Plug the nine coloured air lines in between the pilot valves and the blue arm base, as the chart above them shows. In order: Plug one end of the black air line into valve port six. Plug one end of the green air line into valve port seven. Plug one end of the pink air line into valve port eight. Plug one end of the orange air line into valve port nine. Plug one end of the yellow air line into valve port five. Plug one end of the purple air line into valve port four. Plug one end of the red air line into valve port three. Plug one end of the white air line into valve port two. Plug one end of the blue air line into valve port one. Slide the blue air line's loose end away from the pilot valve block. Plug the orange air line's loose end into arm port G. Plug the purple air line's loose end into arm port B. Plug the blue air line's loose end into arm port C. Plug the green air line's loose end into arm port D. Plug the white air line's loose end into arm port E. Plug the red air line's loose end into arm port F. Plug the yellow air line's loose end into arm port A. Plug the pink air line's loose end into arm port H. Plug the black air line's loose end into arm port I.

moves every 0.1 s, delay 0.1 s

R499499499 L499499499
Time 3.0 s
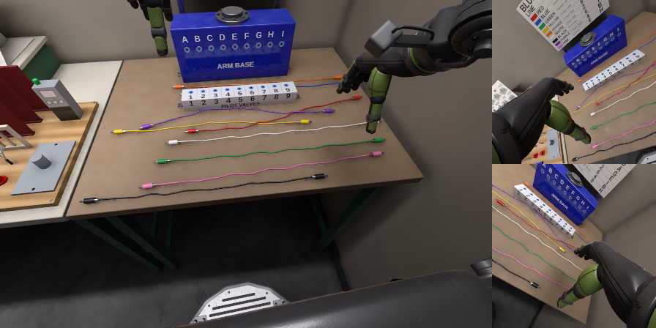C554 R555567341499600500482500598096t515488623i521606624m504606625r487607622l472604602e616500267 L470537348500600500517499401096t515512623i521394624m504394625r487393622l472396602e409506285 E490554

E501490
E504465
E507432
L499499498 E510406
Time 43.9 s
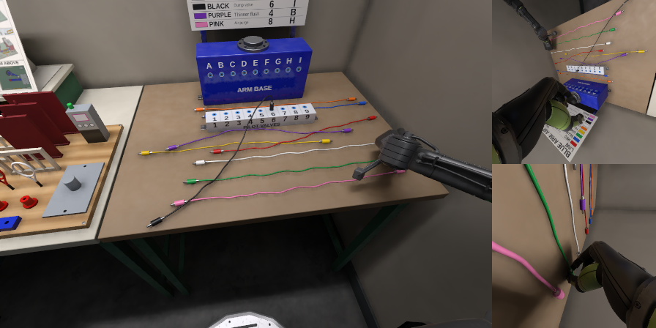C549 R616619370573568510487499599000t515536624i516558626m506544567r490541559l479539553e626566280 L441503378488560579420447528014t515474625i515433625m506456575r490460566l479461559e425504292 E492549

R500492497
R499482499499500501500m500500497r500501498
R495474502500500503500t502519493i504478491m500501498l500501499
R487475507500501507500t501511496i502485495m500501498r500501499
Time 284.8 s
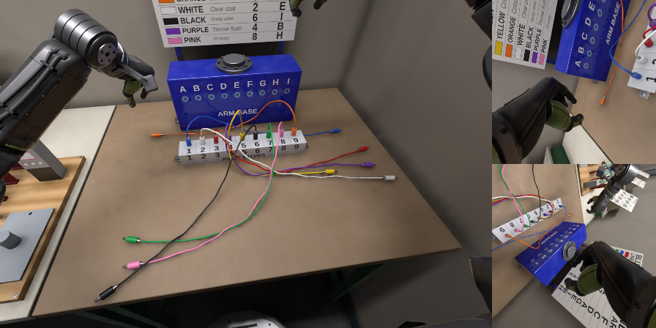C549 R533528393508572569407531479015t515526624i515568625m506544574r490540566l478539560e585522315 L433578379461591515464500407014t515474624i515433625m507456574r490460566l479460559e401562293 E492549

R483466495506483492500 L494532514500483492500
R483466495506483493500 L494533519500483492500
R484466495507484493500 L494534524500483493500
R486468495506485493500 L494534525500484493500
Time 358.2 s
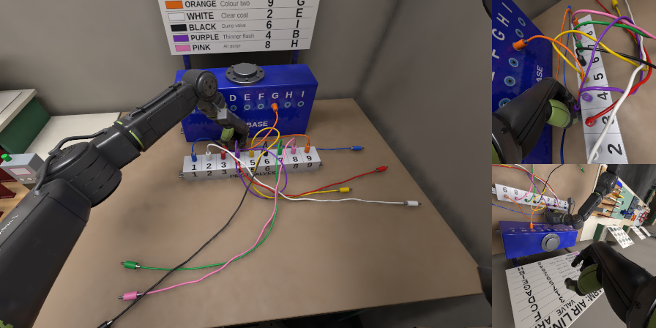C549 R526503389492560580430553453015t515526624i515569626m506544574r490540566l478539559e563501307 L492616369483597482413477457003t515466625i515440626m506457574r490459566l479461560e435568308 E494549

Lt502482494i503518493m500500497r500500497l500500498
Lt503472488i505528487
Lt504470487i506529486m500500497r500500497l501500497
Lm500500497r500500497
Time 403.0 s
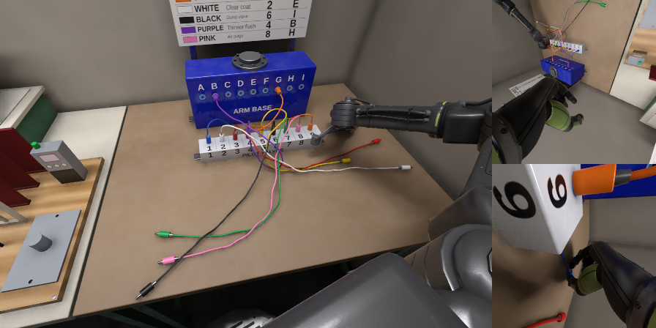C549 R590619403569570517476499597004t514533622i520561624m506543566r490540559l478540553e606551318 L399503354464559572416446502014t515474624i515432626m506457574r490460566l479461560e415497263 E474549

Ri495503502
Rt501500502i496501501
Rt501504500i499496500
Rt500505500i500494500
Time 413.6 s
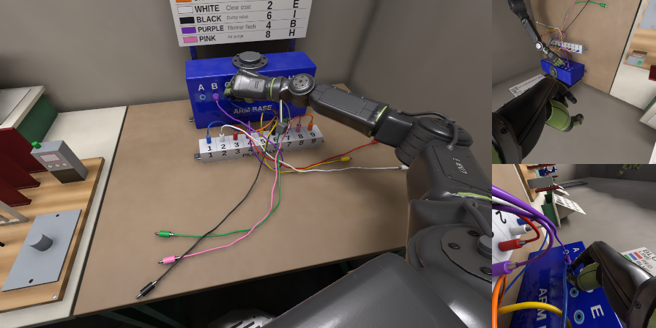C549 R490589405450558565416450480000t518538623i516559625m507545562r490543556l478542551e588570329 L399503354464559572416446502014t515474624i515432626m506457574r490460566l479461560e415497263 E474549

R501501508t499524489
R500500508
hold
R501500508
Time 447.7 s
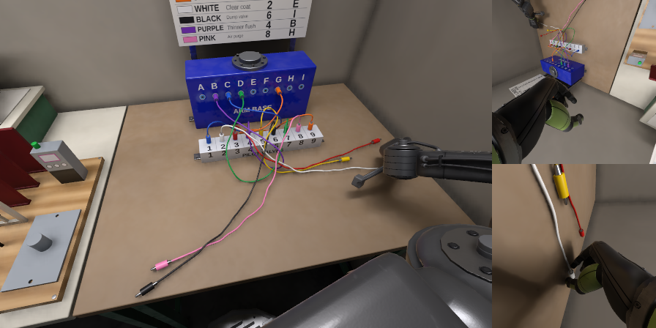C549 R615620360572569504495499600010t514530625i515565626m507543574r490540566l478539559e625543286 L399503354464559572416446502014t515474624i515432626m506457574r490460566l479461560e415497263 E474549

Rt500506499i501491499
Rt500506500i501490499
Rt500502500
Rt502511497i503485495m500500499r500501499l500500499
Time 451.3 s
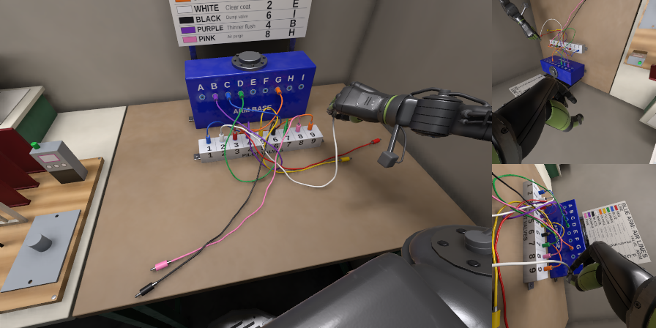C549 R559585377495571570413463531001t515535625i516558627m507545563r490543556l478542551e625533278 L399503354464559572416446502014t515474624i515432626m506457574r490460566l479461560e415497262 E474549

R458490513504482506500
R459490513504482505500t503517494i503483494
R464492511503485504500
R471493509503488504500t503520493i503480492e493521523
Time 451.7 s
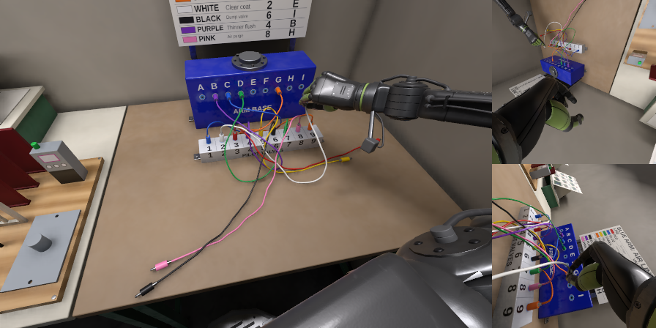C549 R540581383471566569411455505001t515535625i516558627m507545563r490543556l478542551e621535292 L399503354464559572416446502014t515474624i515432626m506457574r490460566l479461560e415497262 E474549

R473492507503489504500t503523491i504477490e495531518
R477494505503490503500t504526490i505474489e495542515
R485498505t504528488i506472487e495547509
R491498506501498501500t504530487i506471486e495541506
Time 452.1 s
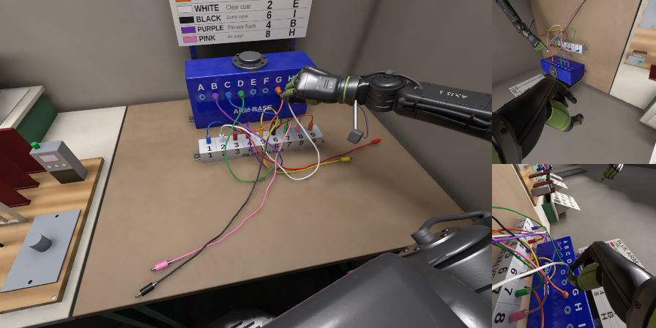C549 R529579386458562566413451490001t516535625i516558626m507545563r490543556l478542551e618547301 L399503353464559572416446502014t515474624i515432626m506457574r490460566l479461560e415497262 E474549

R491499506501498501500t504525490i505475489e492532508
R488499505501497501500t502517494i503483494m500500499e491525509
R487499504t502515495i502485495e490523509
R488499504501498500500e490519509
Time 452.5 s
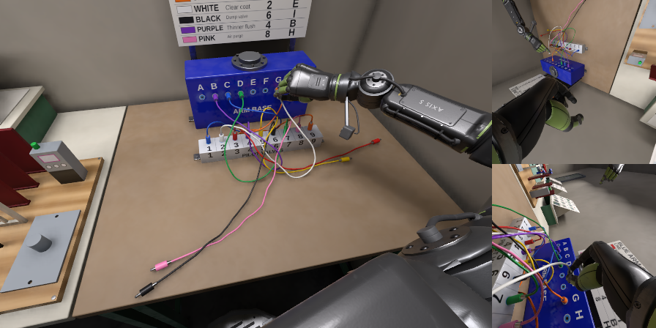C549 R525579389455561565414450487001t516535625i516558626m507545562r490543556l478542551e615561304 L399503353464559572416446502014t515474624i515432626m506457574r490460566l479461560e415497262 E474549

R487501506501497501500e487518512
R477507514i503484494
R469513522
R472516522501499500500t502516494i503483493
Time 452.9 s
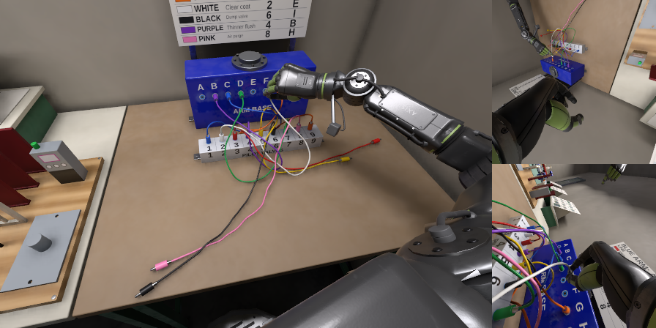C549 R517581394452560564415449484001t516535625i516558627m507545562r490543556l478542551e609570310 L399503353464559572416446502014t515474624i515432626m506457574r490460566l479461560e415497262 E474549

R482517516t502519493i503480492
R492513509t503522491i504478491m500500501
R498508503t502515495i502485495
R500503500
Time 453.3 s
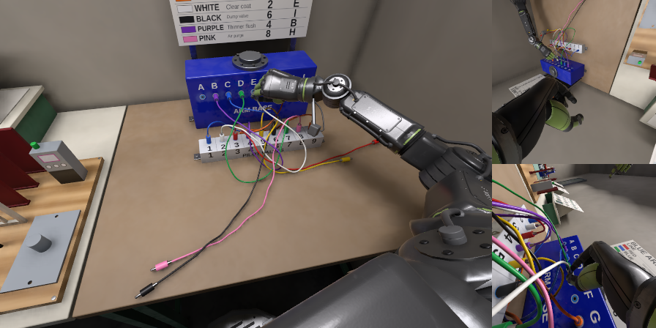C549 R511588400452560564415450483001t516535624i516558626m507545563r490543556l478542551e600578316 L399503353464559572416446502014t515474624i515432626m506457574r490460566l479461560e415497262 E474549

hold
hold
hold
hold
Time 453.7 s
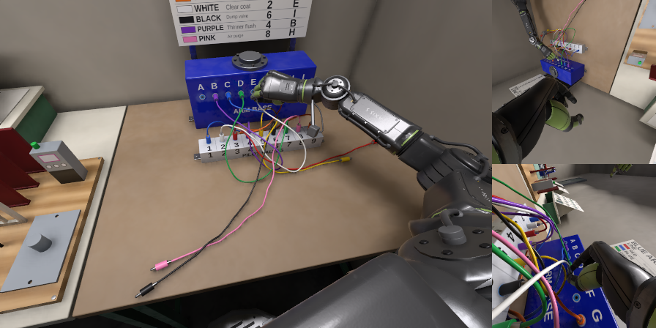C549 R511589401452560564415450483001t516535624i516558626m507545563r490543556l478542551e599579316 L399503353464559572416446502014t515474624i515432626m506457574r490460566l479461560e415497262 E474549

hold
R500498501
R499498504
R498499505
R498499505
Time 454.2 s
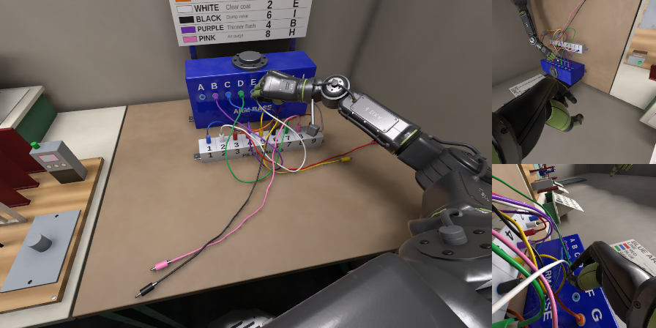C549 R510589402452560564415450483001t516535624i516558626m507545563r490543556l478542551e598579317 L399503353464559572416446502014t515474624i515432626m506457574r490460566l479461560e415497262 E474549

R499498504
R499498503
R499498502
R499498503
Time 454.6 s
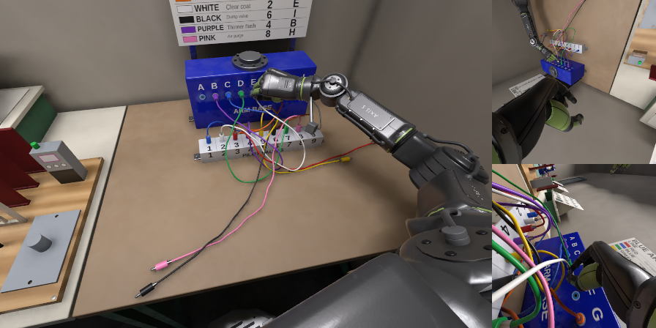C549 R510589404452560564415450483001t516535624i516558626m507545563r490543556l478542551e596580318 L399503353464559572416446502014t515474624i515432626m506457574r490460566l479461560e415497262 E474549

hold
Rt501517494i503481493
Rt501520492i504478491
Rt501523491i504476490
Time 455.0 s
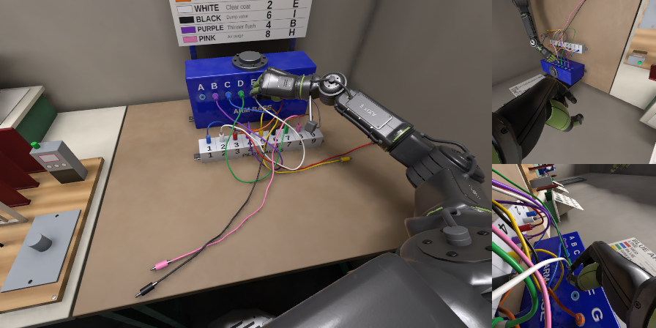C549 R510589405452560564415450483001t516535624i516558626m507545563r490543556l478542551e595580319 L399503353464559572416446502014t515474624i515432626m506457574r490460566l479461560e415497262 E474549

R500499501t502527488i505472487
R500500505t502529487i504469485
R500500509i503469485
R500500510
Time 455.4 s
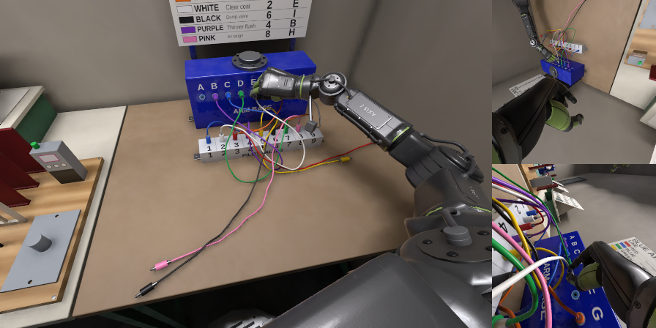C549 R510589406452560564415450483000t516536624i518558627m507545563r490543556l478542551e594580320 L399503353464559572416446502014t515474624i515432626m506457574r490460566l479461560e415497262 E474549

R500499510
R501500510
R502500509
R503500507
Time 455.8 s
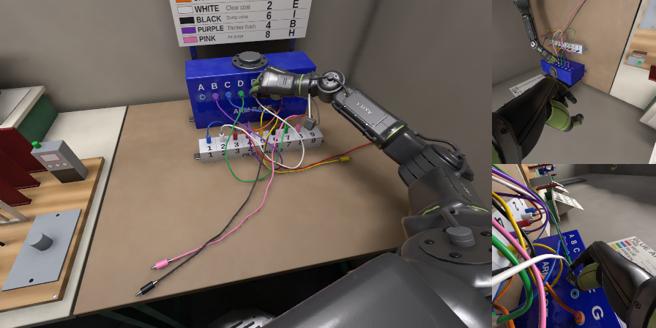C549 R510589408451560563416450482000t517536624i516558626m507545563r490543556l478542551e592581322 L399503354464559572416446502014t515474624i515432626m506457574r490460566l479461560e415497263 E474549

R503501508
R502501508
R500501508
R500500508
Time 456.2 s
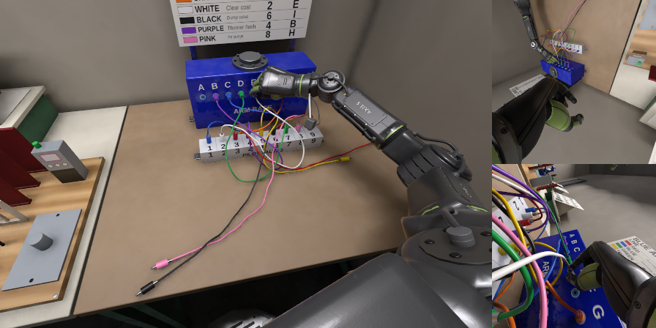C549 R510589409451560563416449482000t517537624i516559627m507545563r490543556l478542551e592581322 L399503354464559572416446502014t515474624i515432626m506457574r490460566l479461560e416497264 E474549

R500499508
R501499508
R502500508
hold
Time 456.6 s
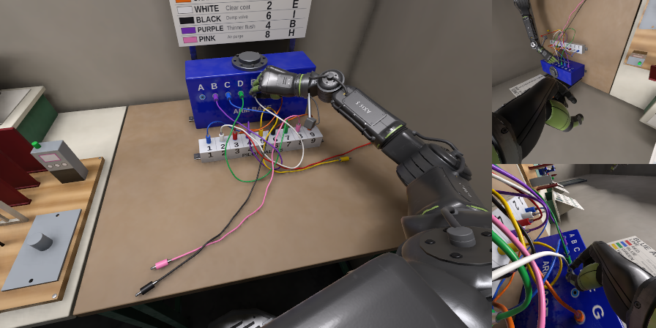C549 R510589409451560563416450482000t517537624i516559627m507545563r490543556l478542551e592581322 L399503354464559572416446502014t515474624i515432626m506457574r490460566l479461560e415497263 E474549

R500499506
R499499501
R499499496
R499499495500501500500
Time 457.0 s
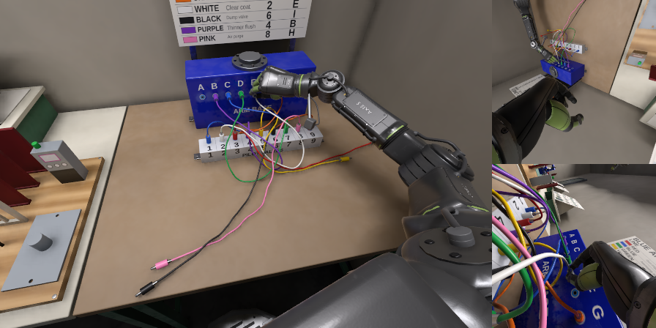C549 R510589408451560564415450483000t517537624i516559627m507545563r490543556l478542551e592580321 L399503354464559572416446502014t515474624i515432626m506457574r490460566l479461560e415497263 E474549

hold
Rt503525489i505471486
Rt502518494i504478491m500500499
Rt502514495i503481493
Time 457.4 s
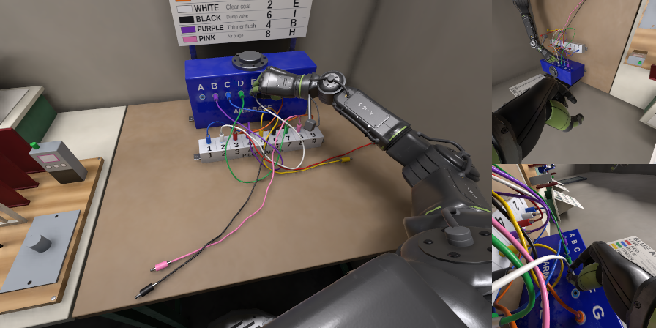C549 R510589407452560564415450483000t516537624i516559627m507545563r490543556l478542551e594580320 L399503353464559572416446502014t515474624i515432626m506457574r490460566l479461560e415497262 E474549

R499499499t502517494i502479492
R499499500t502515495i501483494
Rt501505499i502494499
Rt500499500i501501500
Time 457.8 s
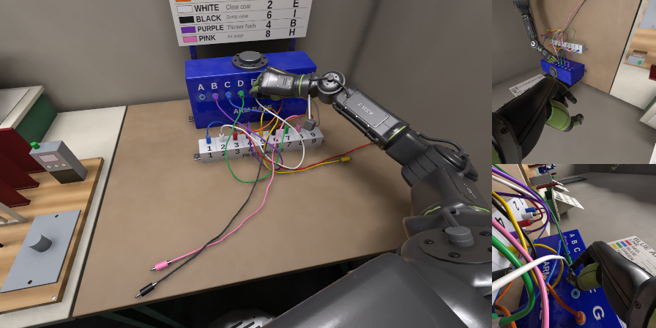C549 R510589407452560564415450483001t516536624i516559627m507545562r490543556l478542551e593580320 L399503353464559572416446502014t515474624i515432626m506457574r490460566l479461560e415497262 E474549

R499499500t500497500i501503500
Rt500495500i501505500
Rt499489500i500510499m500499506r500498504l500499504
Rt499493500i498507499m500498507r500499504l500499503
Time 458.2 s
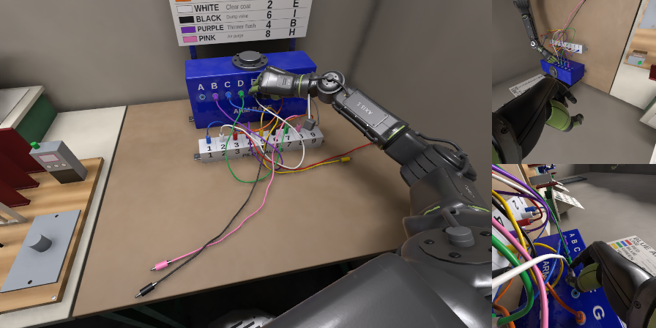C549 R510589408452560564415450483007t516531625i518563627m507545562r490543556l478542551e593580320 L399503353464559572416446502014t515474624i515432626m506457574r490460566l479461560e415497262 E474549

Ri498504499m500498508r500498507l501498506
Ri498500500m499500506l500499503
Rt500501500i499499500m499501505r500500503l500500503
R500498498m500500502r500500502l500500502
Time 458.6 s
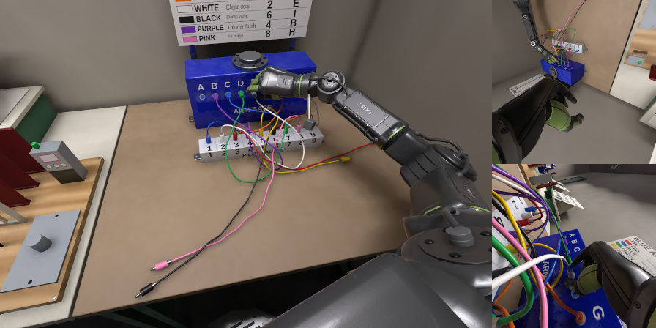C549 R510589408452560564415450483015t515525625i515569626m506543572r490541563l478540557e593580320 L399503353464559572416446502014t515474624i515432626m506457574r490460566l479461560e415497262 E474549

R502495495i500499499m500500502r500500502
R505491491
R509485485m500501501r500500502l501500501
R513481479499501500500
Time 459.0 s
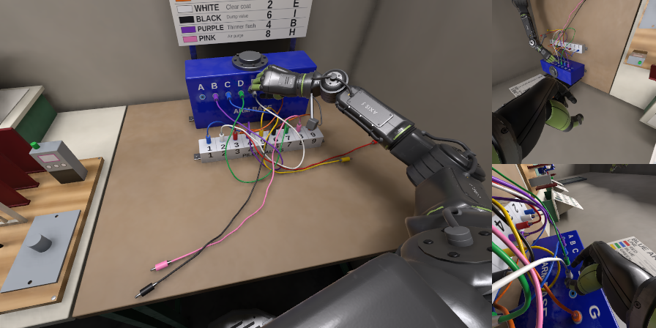C549 R511587405452560564415450483014t515526625i515567625m506543574r490541565l478540558e595579319 L399503353464559572416446502014t515474624i515432626m506457574r490460566l479461560e415497262 E474549

R519483473497504499500
R524489468495507499500
R529496466493510498500
R533501466491512498500
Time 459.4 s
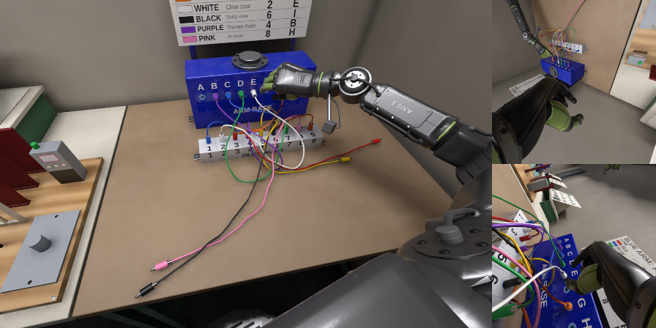C549 R520582394458564564414450493014t515526625i515568625m506544574r490541566l479540559e608569311 L399503353464559572416446502014t515474624i515432626m506457574r490460566l479461560e415497262 E474549

R537504473490513498500
R540505482489514497500
R544506488489515497500
R547505491489515497500
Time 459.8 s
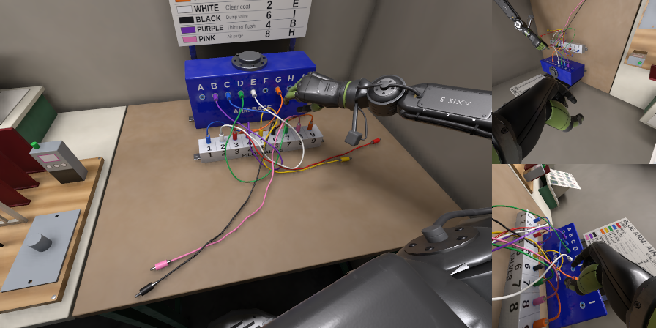C549 R537585384473575560413454518014t515526625i515568625m506544574r490541566l479540559e619544299 L399503353464559572416446502014t515474624i515432626m506457574r490460566l479461560e415497262 E474549

R548504492489515497500
R548505492489515497500
R547505492489515497500
R547505493489514497500
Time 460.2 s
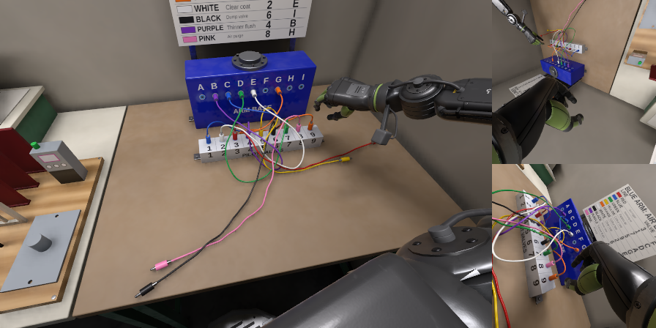C549 R558588381489585552418462544014t515526625i515568625m506544574r490541566l479540559e621528289 L399503354464559572416446502014t515474624i515432626m506457574r490460566l479461560e415497262 E474549

R547506493489514496500
R547506493489515496500
R547505493489515497500
R546505493489515497500
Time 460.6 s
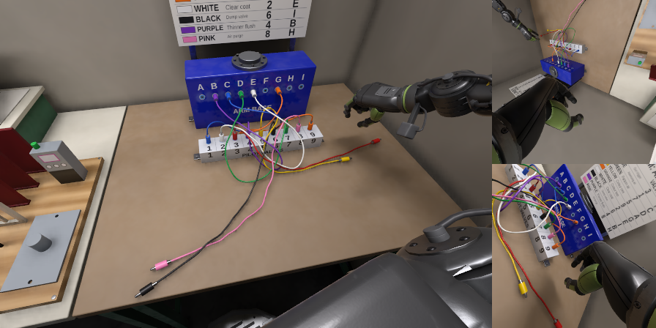C549 R579591378503592538429475566014t515526625i515568625m506544574r490541566l479540559e618517284 L398503354464559572416446502014t515474624i515432626m506457574r490460566l479461560e415497262 E474549

R545507497489515496500
R541511503489515496500
R533517513490515497500
R525522521491514497500
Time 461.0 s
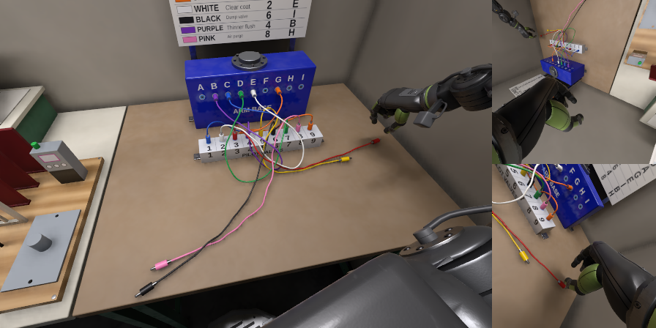C549 R598596378513597521445490583014t515526625i515568625m506544574r490541566l479540559e613509287 L398503354464559572416446502014t515474624i515432626m506457574r490460566l479461560e415497263 E474549

R517525521492511498500
R511525516495507498500
R505520508498504499500
R501512501
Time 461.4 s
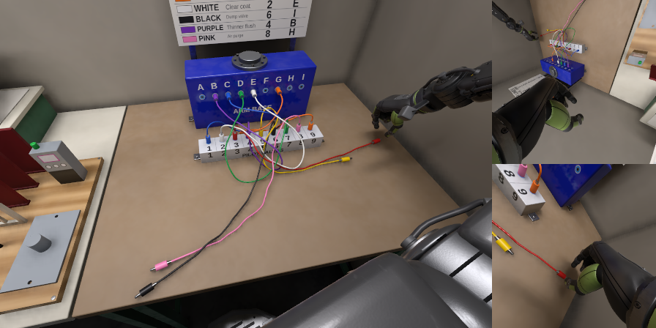C549 R605607386518598508457500590014t515526625i515568625m506544574r490541566l479540559e606511302 L399503353464560572416446502014t515474624i515432626m506457574r490460566l479461560e415497262 E474549

R499504498
hold
hold
hold
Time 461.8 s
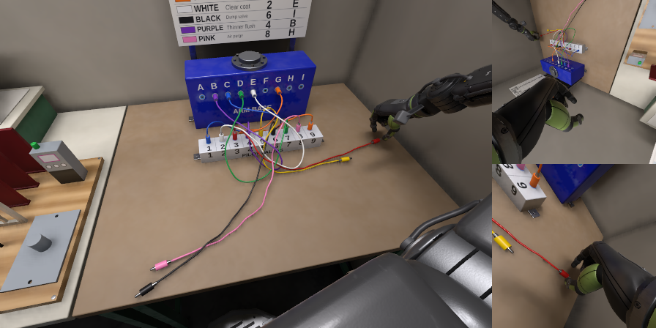C549 R605610386518598508458500591014t515526625i515568625m506544574r490541566l479540559e606513304 L398503353464559572416446502014t515474624i515432626m506457574r490460566l479461560e415497262 E474549

R500499499
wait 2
R500498499
hold
R500499499
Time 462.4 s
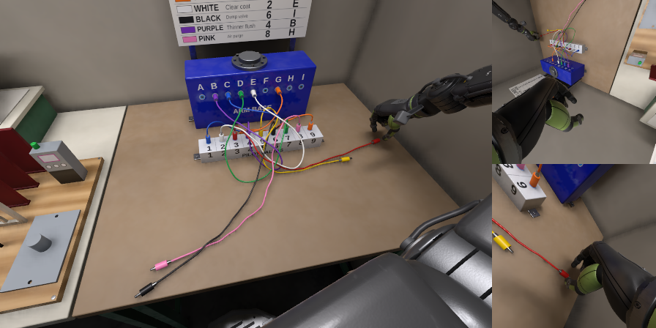C549 R605610386518598508458500591014t515526625i515568625m506544574r490541566l479540559e606514304 L399503353464559572416446502014t515474624i515432626m506457574r490460566l479461560e415497262 E474549

hold
hold
R499500498502500495500
R498502498504500491500
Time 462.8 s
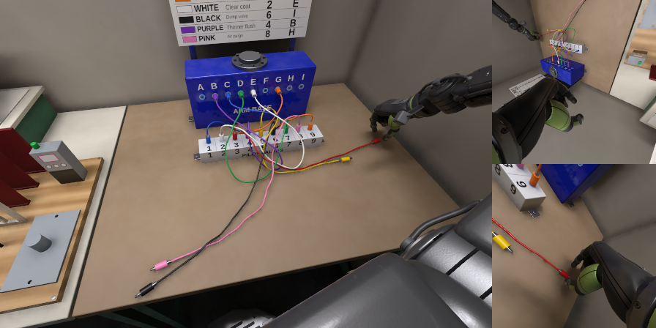C549 R605610386518598509458500591014t515526625i515568625m506544574r490541566l479540559e606514304 L398503353464559572416446502014t515474624i515432626m506457574r490460566l479461560e415497262 E474549

R496504498506499487500
R495505498508499484500
R495507498509499482500e472490522
R496508498509500482500e467494527
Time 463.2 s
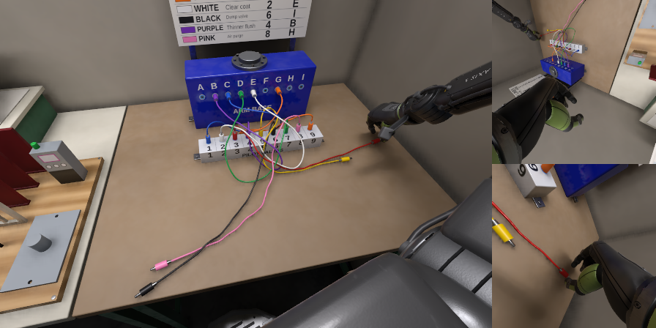C549 R605612386538591518457500590014t515526625i515568625m506544574r490541566l479540559e601510308 L398503353464559572416446502014t515474624i515432626m506457574r490460566l479461560e415497262 E474549

R496508498509500482500
R497508498508500483500
R498507498507499486500e482510519
R499505498505500490500e494511511
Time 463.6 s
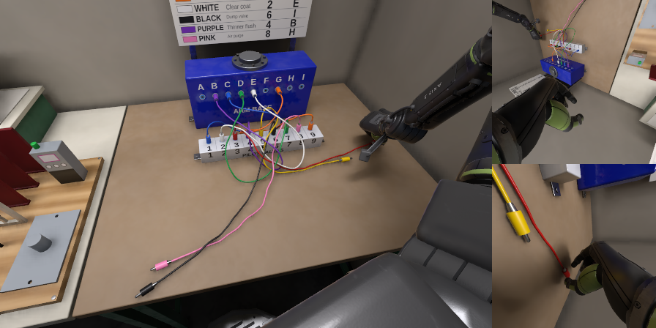C549 R604616386559576528457501590014t515526625i515568625m506544574r490541566l479540559e587509319 L399503353464559572416446502014t515474624i515432626m506457574r490460566l479461560e415497262 E474549

R500503499503500494500e500508506
R500502499
R499501499
R499502498
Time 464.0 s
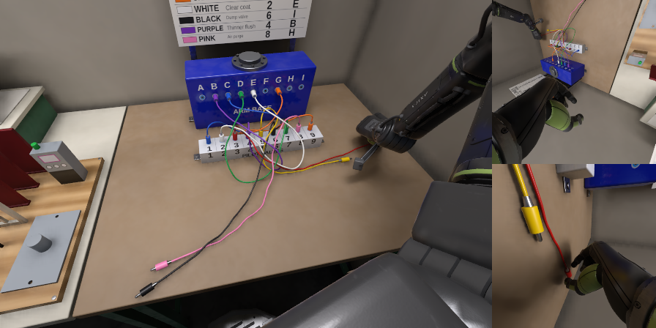C549 R605618386565570530457500590014t515526625i515568625m506544574r490541566l479540559e586513322 L399503353464559572416446502014t515474624i515432626m506457574r490460566l479461560e415497262 E474549

R500503499
R500503499
hold
hold
